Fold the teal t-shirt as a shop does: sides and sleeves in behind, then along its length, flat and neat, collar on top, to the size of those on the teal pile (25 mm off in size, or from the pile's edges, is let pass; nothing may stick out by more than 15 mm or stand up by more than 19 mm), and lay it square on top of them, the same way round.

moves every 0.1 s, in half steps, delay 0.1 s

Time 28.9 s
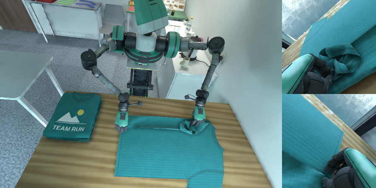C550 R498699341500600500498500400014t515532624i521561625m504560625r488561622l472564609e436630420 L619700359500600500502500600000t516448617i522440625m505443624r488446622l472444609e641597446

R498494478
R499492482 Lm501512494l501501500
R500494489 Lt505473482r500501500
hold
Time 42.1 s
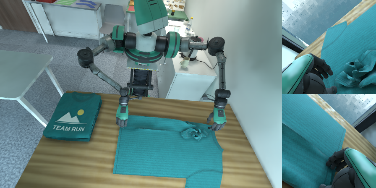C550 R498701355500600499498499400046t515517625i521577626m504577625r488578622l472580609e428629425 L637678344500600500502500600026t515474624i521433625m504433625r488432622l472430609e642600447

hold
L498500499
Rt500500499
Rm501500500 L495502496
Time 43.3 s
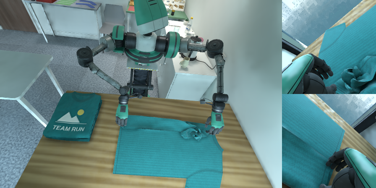C550 R498697355500600501498501400046t515517624i522577626m504577625r488578622l472580609e428627425 L628683336500600500502500600019t515469624i521435625m504434625r488434622l472432609e635600436

R500480500 L467524476t500501500
R500478500t500502500i499498499r500499500l500499500 L469526476t500499500i500501500m501500500r500501500l500501500
R500478500t500507500i499495499m500498500 L470526477t501493498i500504499m500501499e471510466
R500480500t500501500i500498500m501500500r500498500l500498500 L475526481t500499500i501500500m500501500e473508472
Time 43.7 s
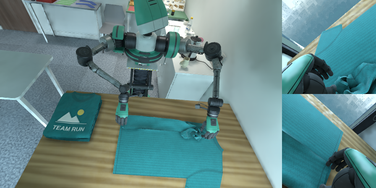C550 R498692355500600501498501400044t515517624i521576625m504577625r488577622l472579609e427625425 L622688331500600500502500600021t515471624i521435625m504435625r488434622l472432609e630602430

R500482500t501508500i500495500m500497500 L484526487t501493498i500503499m500503499
R500482500t500499500i500501500m500498500r500498500l501498500 L492524494t501489497i500505499m500504499
R500484500 L497522497t499503501i500499501m500499501
R500488500i500502500 L498516499t499507502m500498501
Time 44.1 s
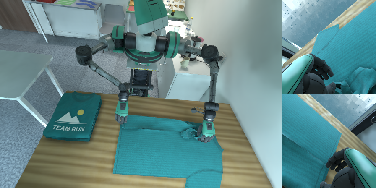C550 R498689355500600501498501400037t515522624i521573625m504574625r488575622l472577609e427624426 L619693329500600500502500600007t516461622i521440624m504438624r488435622l472433609e627604426

Li500496501
hold
hold
hold
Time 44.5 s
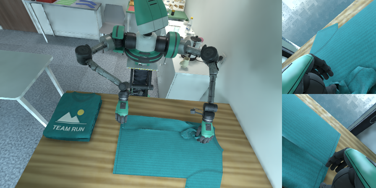C550 R498688355500600501498501400040t515520624i521574625m504574625r488575622l473577609e427623426 L618695329500600500502500600020t515471624i521436625m504436625r488435622l472433609e626605426

hold
R502502501
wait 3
L500506500
L501512498
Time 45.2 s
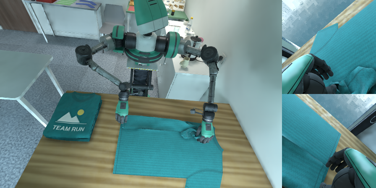C550 R498688355500600501498501400040t515520624i521574625m504574625r488575622l473577609e427624425 L618695329500600500502500600020t515471624i521436625m504436625r488435622l472433609e626605426

L499514497
L499512497
L501510498
L501510498
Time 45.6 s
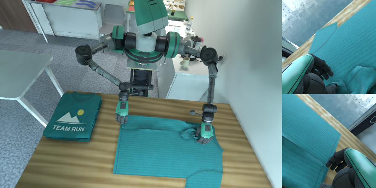C550 R498688355500600501498501400040t515520624i521574625m504574625r488575622l473577609e427624425 L618698328500600500502500600020t515471624i521436625m504436625r488435622l472433609e626607425

L500508500
Lt500498500i500502500m500502500r500503500l500503500
L501500503t501492498i500504499m500502499r500506500l500506500
L500500504t500498500i500502500m500502500r500502500l500503500
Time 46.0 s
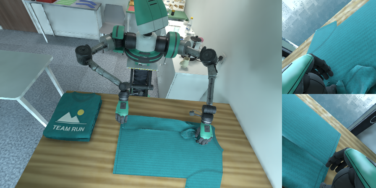C550 R498688355500600501498501400040t515520624i521574625m504574625r488575622l473577609e427624425 L618699328500600500501500600018t515470624i521437625m504437625r488436622l472434609e626608425

L500500504t500498500r500505500l501504500
L500498504t501489496i500506498m500503499
L500498506t500500501i500501500m500501500r500503500l500503500
Lt500499501i500503500m500504500r500505500l500505500
